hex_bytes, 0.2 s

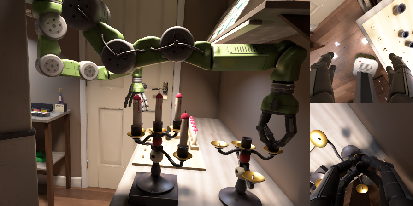R 367 210 612, 0 100 0, 71 0 -70, 0, tips 19 -8 146, 18 8 145, -18 9 145, -18 -8 146. L -104 251 1278, 0 100 0, 77 0 -64, 126, tips 18 74 147, 18 -74 147, -18 -74 147, -18 74 147. Base. Camera 1217, 1 17 99, 100 -4 0

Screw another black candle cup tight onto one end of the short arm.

8008008008057F9CD6FFF80D7B281B800872827800873827800789828800800800800800800000800800800800800800800800800800800800800800800
